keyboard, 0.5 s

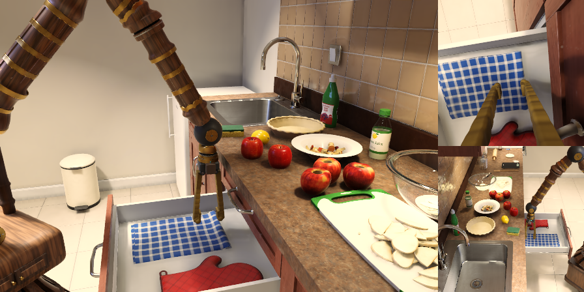R -39 664 1073, -1 100 0, 97 1 23, 60. Camera 732, 0 35 94, 100 0 0

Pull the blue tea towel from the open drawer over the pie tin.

> d2 f26 w1
